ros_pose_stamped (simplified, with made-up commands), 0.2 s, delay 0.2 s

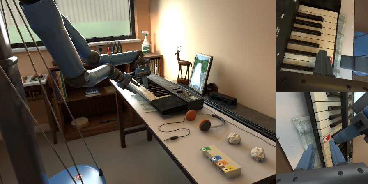R 523 176 75, 76 -1 -65, 65 1 76, 40. L 594 173 84, 0 -58 -82, -100 0 0, 0. Base. Camera 160 -921 462, 30 89 -33, 94 -34 -5
right_pose: {position: {x: 0.5227, y: 0.1762, z: 0.0753}, orientation: {x: 0.643, y: 0.643, z: 0.289, w: 0.300}}
right_gripper: {position: 0.0400}
left_pose: {position: {x: 0.5941, y: 0.1735, z: 0.0835}, orientation: {x: 0.673, y: -0.676, z: 0.214, w: 0.212}}
left_gripper: {position: 0.0000}
base: {forward: 0.0000, left: 0.0000, turn_left: 0.000}

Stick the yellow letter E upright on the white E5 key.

right_pose: {position: {x: 0.5205, y: 0.1239, z: 0.0918}, orientation: {x: 0.645, y: 0.645, z: 0.285, w: 0.295}}
left_pose: {position: {x: 0.5945, y: 0.1710, z: 0.0871}, orientation: {x: 0.673, y: -0.676, z: 0.214, w: 0.212}}
base: {forward: 0.0000, left: 0.0001, turn_left: 0.000}
